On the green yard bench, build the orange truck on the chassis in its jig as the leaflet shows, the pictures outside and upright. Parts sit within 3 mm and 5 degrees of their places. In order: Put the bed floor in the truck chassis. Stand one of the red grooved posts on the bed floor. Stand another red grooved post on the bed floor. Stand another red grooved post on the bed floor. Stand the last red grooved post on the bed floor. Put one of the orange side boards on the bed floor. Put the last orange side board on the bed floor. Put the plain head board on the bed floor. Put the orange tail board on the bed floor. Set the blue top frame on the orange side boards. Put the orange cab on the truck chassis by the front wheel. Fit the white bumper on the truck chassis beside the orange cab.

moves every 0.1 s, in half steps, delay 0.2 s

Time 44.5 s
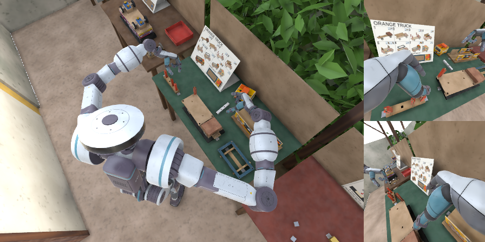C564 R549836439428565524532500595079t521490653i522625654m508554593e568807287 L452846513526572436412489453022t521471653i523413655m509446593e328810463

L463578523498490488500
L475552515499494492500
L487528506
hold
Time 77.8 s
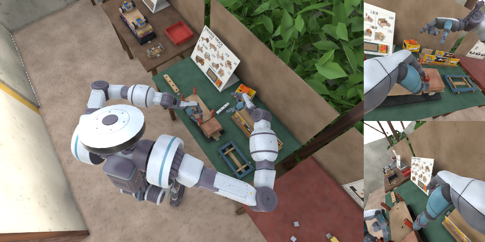C564 R550836439428565524532500595079t521490653i522625654m508554593e568807287 L495862424543567439419498441002t522459653i525429655m509444579e338818462

L501514502499498503500t502488496i501512496
L501512502t501496499i501504499
L501504502500500500500t500501500i501500500
Li500499500
hold
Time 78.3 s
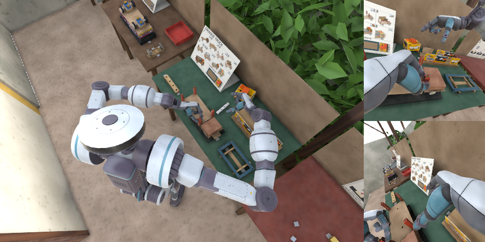C564 R550836439428565524532500595079t521490653i522625654m508554593e568807287 L495864425542567439420497441004t523461653i525428655m509444579e339818462

Lt500501500i500499500
Lt500503500i500497500
Lt500507500i499491499m500501503
Lt499506500m500502508
Lt499502500i499495500m500502509
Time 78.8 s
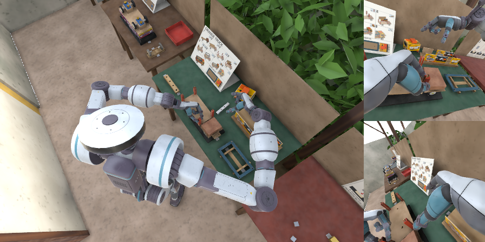C564 R550836439428565524532500595079t521490653i522625654m508554593e568807287 L495864425542567439420497441008t522463653i525425655m509444579e338818462

L498498501i499498501m500500509
L492482509t500502500i499496500
L487466517t500502500i499497500e488464515
L483452525m500500502
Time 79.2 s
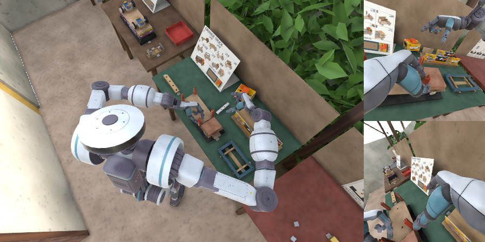C564 R550836439428565524532500595079t521490653i522625654m508554593e568807287 L495864425542567439420497441015t522467653i523417655m509446590e338817462

L483452525
L489470516
L497488505
hold
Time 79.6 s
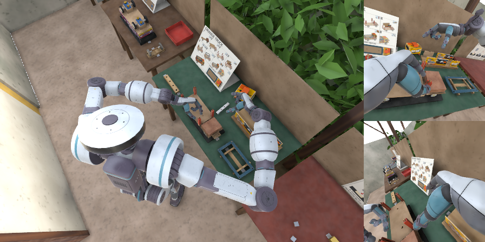C564 R549836439428565524532500595079t521490653i522625654m508554593e568807287 L491854430543567439420497440018t522469653i523415655m509446593e334809465

hold
hold
Lt500505501i500493501m499500505
Lt499519502i502482502m499498523
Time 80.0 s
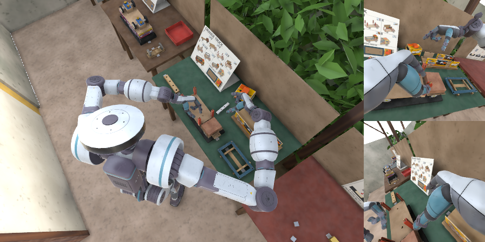C564 R550836439428565524532500595079t521490653i522625654m508554593e568807287 L491854430543567439420497441018t522469653i523415655m509446593e335809465

Lt500530502i501467501m497473550
Lt501533499i506466498m497433553
Lt501526496i506477496m499437532
Lm501460507
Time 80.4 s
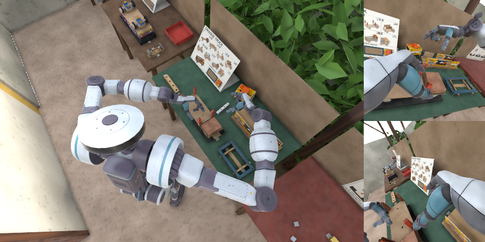C564 R550836439428565524532500595079t521490653i522625654m508554593e568807287 L491854430543567439420497441081t521499655i525380656m505416647e335809465

Lm500481500
Lm500490500
R501498497 L498498501t500499500i500502501m500504500
R507484489 L499478503t500495501i500506501m500511500
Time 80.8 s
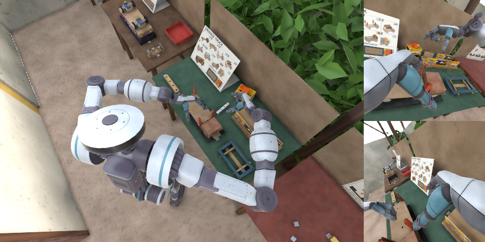C564 R550836439428565524532500595079t521490653i522625654m508554593e568807287 L491854430543567439420497441119t522513652i529370654m506371655e335809465

R515466476 L508458504t500492501i500508501m500511500
R525448449 L543450502503500503500t500491501i501509500m500509500
R533440423 L582458498506502504500t499490500i501509500m500509500e589480527
R544434405 L614486493506502504500t499490500i500510500m500510500e622494522
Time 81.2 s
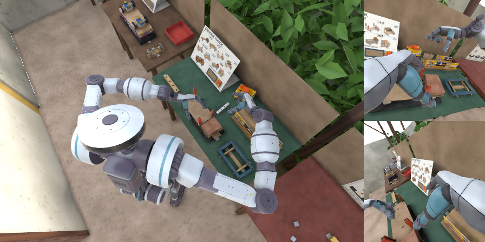C564 R553827431428565525532499595079t521490653i522625654m508554593e566807282 L497846431542568440420497441099t522503653i530382655m506386655e338806467

R549434395498498501500 L632516491506502504500t500489500i500510500m500511500e636512509
R546442398 L635540488506500504500t500489500i500510500m500511500e642526496
R539450409 L633542489508500504500t500489500i500510500m500511500e639524487
R527474430 L630546490508500504500t500490500i500510500m500511500e637520479
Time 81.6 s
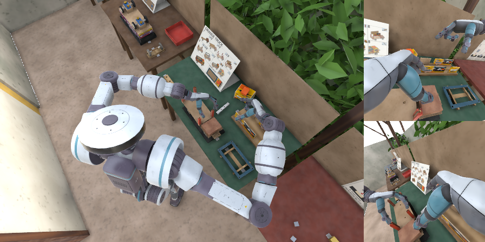C564 R562815411428565525532499595079t521490653i522625654m508554593e558812270 L523850429538572442419496442072t521489653i530395655m506400655e365807470

R518496454 L632546489508500504500t500490500i500511500m500511500e636516471
R509506478 L633550487509500503500t500490500i500511500m500510500e635514463
L631548488509498503500t500491500i500511500m500505500e630512454
L620548487507498502500t500490500i500506500m500506500e620510449
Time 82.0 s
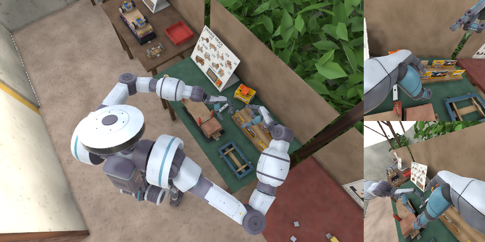C564 R565813402428565524531500595079t521490653i522625654m508554593e553815265 L547859427535575444418496443048t521478653i530408655m506412655e394809464

L603548486507498502500t500491500i500506500
L574544488t500499499i500504499m500503499
L545534489t501494499i500508499m500503499
L520522496t500498500i500501500m499500500
